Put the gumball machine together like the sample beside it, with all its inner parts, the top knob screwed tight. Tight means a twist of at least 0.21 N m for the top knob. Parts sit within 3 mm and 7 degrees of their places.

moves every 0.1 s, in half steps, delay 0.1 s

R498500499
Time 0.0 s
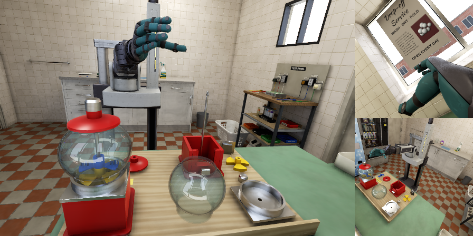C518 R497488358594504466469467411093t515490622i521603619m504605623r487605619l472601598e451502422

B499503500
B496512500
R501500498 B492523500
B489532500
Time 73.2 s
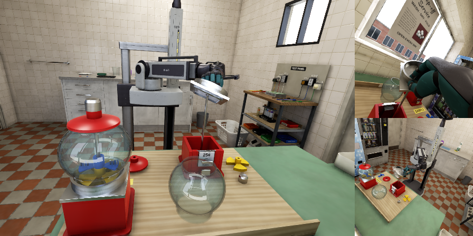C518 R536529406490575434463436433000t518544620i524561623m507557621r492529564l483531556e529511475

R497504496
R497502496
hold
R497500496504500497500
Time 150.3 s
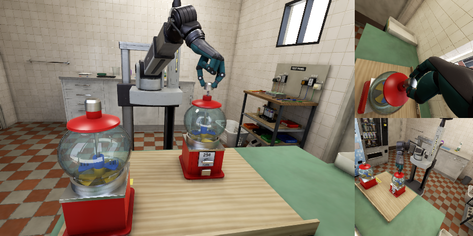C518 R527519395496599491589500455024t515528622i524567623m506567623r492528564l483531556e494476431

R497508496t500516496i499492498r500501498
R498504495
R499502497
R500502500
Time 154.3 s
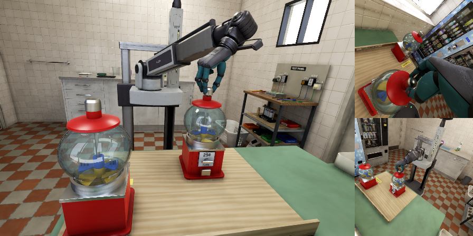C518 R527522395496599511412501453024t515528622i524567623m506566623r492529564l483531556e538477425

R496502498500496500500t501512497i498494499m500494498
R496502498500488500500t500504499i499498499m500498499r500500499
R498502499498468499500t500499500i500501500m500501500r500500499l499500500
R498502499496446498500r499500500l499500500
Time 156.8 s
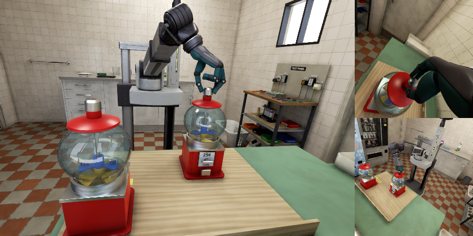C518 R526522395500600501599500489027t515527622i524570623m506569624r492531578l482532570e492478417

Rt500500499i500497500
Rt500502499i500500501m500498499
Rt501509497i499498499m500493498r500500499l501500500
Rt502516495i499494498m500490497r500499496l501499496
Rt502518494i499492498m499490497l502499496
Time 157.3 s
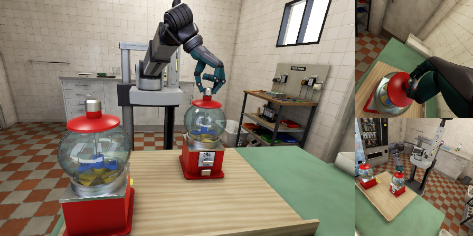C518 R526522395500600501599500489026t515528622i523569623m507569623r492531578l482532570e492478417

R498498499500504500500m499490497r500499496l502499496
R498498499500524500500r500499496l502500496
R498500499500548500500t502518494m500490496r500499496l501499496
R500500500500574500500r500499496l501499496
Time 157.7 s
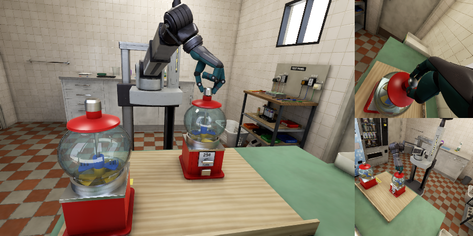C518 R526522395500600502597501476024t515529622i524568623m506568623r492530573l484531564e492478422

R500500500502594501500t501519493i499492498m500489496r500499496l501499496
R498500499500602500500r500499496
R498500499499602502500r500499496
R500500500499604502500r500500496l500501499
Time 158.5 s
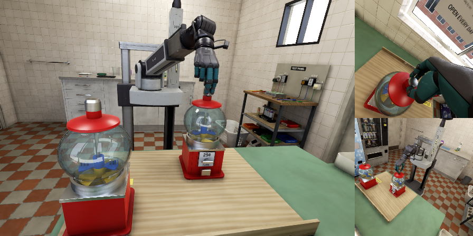C518 R527522395501600501474501403024t515529621i524568622m506568623r492528566l483531557e517479442

R499498497501604503500
R499498497501600503500
R499500497501592503500
R496500498502576501500
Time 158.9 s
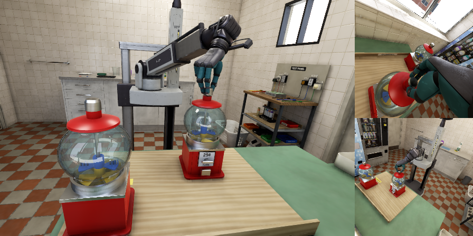C518 R527522395501600500420501440024t515529622i524568622m506568623r492528565l483531556e534478433

R496498498502554501500
R496498498504528502500
R498498499502510501500
hold
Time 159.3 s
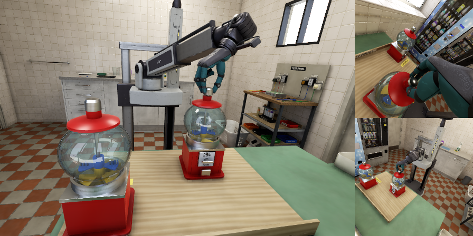C518 R527522395500600501405500469024t515529622i524568622m506568623r492528565l483531556e538478426

hold
hold
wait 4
R497498501500494500500t501510497i499496499m500494498
R497498501500488500500t500499500i500499500m500499500r500500501
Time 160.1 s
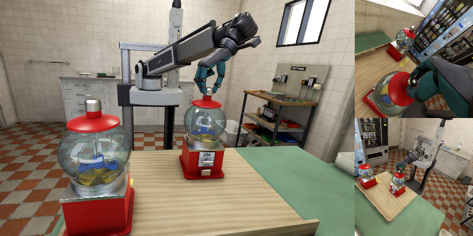C518 R527522395500600501405500469024t515529622i524568622m506568623r492528565l483531556e538478427

R496498500500472500500i500501500m500501500r499500500
R496498500500450500500m500501500r500500499
R498498499501426498500t499500500i500501500m500501500r500500499
R498500499501408498500t499500500i500501500m500502500
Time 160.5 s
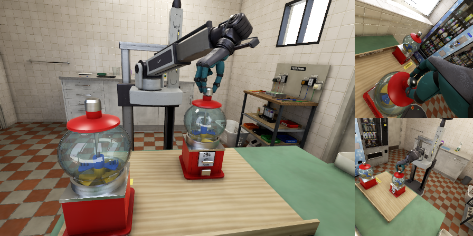C518 R527522395500600501423501436028t516527622i524570623m506570623r492528565l483531556e532478434

R496502500498400499500t499496499i500504500m500504499
R496500498498398499500t500497500m500504500
R498500499499396497500t500496500r500500503l500500502
R498500499499396497500r500500505l500499506
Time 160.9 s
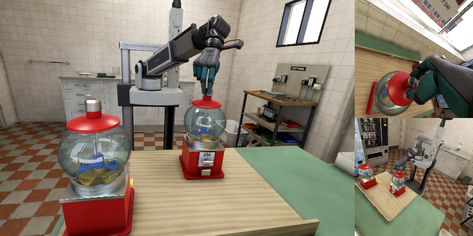C518 R527522395499600502489502401035t515523622i524574623m506574623r492528566l483531557e514478443

R496500498499398497500t500498500r500502509l499500510
R497500496499398497500l500500506
R497500496499398497500i500499501m500499500r500502505
R496500495502400496500i500499500r499501504l500501506
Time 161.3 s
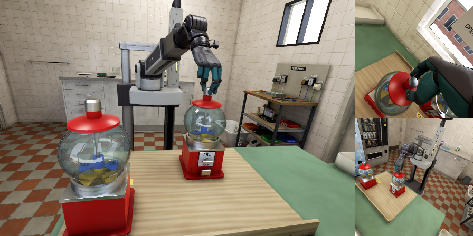C518 R527522395499600502554502416037t515522622i524574623m506574623r492530574l482531565e498479436

R496500495502402496500
R497500496501408498500r500501502
R497500496501426498500l500501502
R499498497502448496500
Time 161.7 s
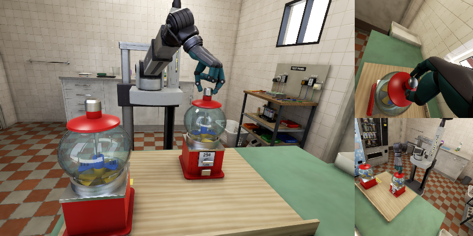C518 R526522395499600501596501471036t515522622i524573623m506573623r491531579l482532570e492478420

R499500497503472499500
hold
R498500499
R498500499501500498500
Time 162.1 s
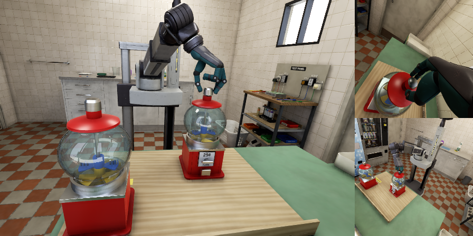C518 R526522395499600502599501489036t515522622i524573623m506573623r492532579l482532570e492478417

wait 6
R499500497
hold
hold
hold
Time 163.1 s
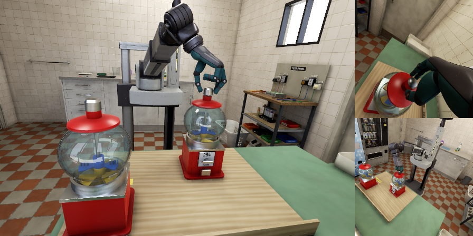C518 R527522395500600502599500489036t515522622i524573623m506573623r492532579l482532570e492478416

Rt500503500i500498501m500496500
Rt500505500i500497501m500494500
Ri500496500m500494500
Rt500504500i500494500m500494500
Rt500501500i500492499m500499499
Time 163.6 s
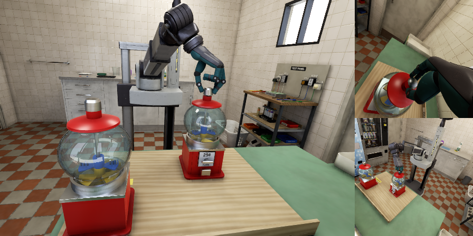C518 R527522395500600502599500489027t515526622i524569623m506568624r492532579l482532570e492478416

Rt500499500i500493499
Rt500504499i499496500m500495499
Rt501512497i499494499m500491498r500499496l501500498
Rt502517495i498492498m500490497l501499496
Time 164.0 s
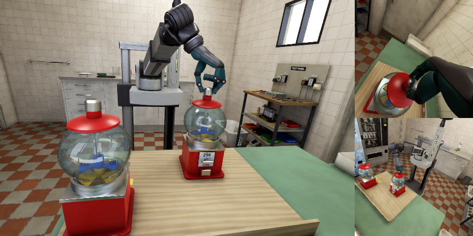C518 R527522395500600502599500489025t515526622i524566623m506567623r492532578l482532570e492478416

Rr500499496l502499496
R496500498500512500500i498491498r500499496l502499496
R496500498500534500500r500499496l501499496
R497500501499562502500r500499496l501499496
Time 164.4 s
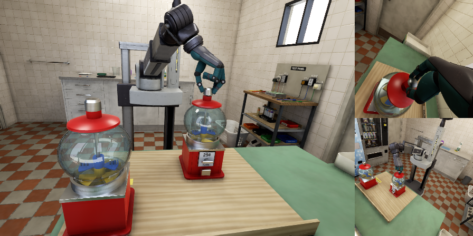C518 R527522394500600502597500477024t515527622i524566623m507566623r492530573l484531564e492478419

R497500501499586502500t501517495i499490498m499490497r500499496l501499496
R497500501500600500500t502519494i499489498m499489496r500499496
R497500501500604500500m499488495r500499496l500500498
R497502501500604500500i498489497r500499496
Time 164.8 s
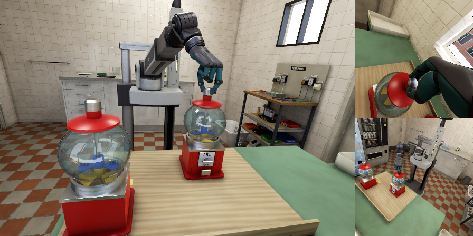C518 R527522395500600502559502419023t514528622i525565623m506567623r492529569l484530560e498479436

R497502501499604502500t504519493r500499496l500501499
R497500501499604502500
R498500499499604502500
R498500499501604503500t503518494i497488497m500488496r500500497l500501499
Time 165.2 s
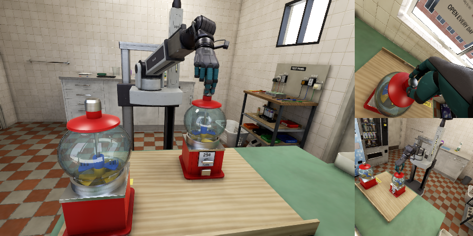C518 R527522395501600501484502401023t515528622i525566623m506567623r492528566l483530558e514479443

R498500499501604503500
R498500499501602503500
R500500500502598501500
R500500500502586501500
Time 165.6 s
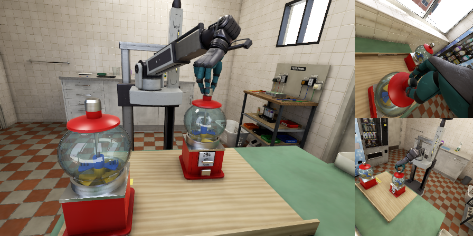C518 R527522395501600500420501440023t516528622i524566623m506566623r492528564l483531557e532478434

R498500499501566503500t501518494r499501498
R498500499502540501500
R500500500502518501500
Rt501516495i498489498m500490497
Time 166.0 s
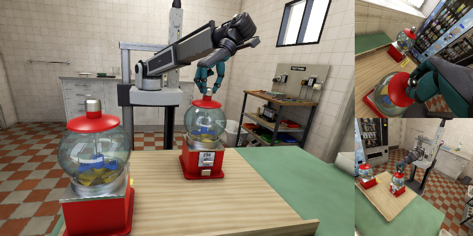C518 R527522394500600500405500470023t516528622i524566623m506567623r492529564l483531556e538478427

Rt501518494i498488497m500489496r500500499
Ri498487497m500488496
R498500499501496498500t500509497i499494499m500494498
R498500499501492498500t501500500i500501500m499500500r499500500l499500500
R498500499500480500500t500499500m500501500r499500500l499500500
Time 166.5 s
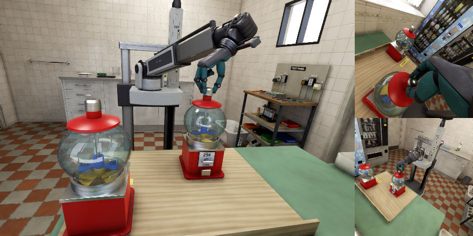C518 R527522395500600500405500468025t516527622i524567623m506567624r492529564l482531556e538478427

R498500499500460500500r500500499l501500500
R498500499501438498500t499499500i499500500m500501500r501500500l501500500
R498500499501416498500i500501500
R497500501500402500500t499495500i500504500m500505500r500500501l500500501
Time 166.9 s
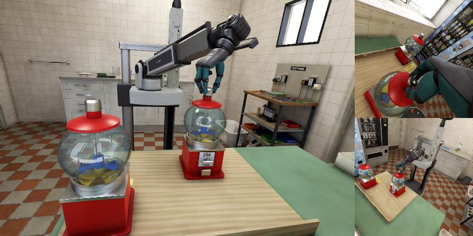C518 R527522395500600501423501437028t516526622i524569623m506569624r492529564l482531556e530478436

R496500500498398499500i500506499m501506499r499500503l500500505
R496500498499398497500t500497500i500504500r499502509l500500509
R496500498499398497500t500499500i500501500m500501499l500501510
R496500498499398497500m500499500r500501504l500501504
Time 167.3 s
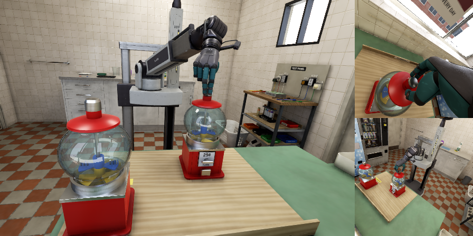C518 R527522395500600502489502401038t515522622i524575623m506575623r492529571l482531562e512479443

R495500497499400497500r500501503l500501502
R496500495499400497500r500501503l500501503
R497500496501398498500
R497498496501400498500r500501502
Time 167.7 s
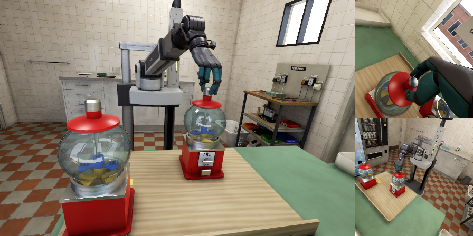C518 R527523395499600502561502421037t515521622i524574623m506574623r491531576l482532567e497479434

R497500496502404496500r500500502l500500502
R497500496502416496500
R497500496501436498500l500500502
R496500498501460498500
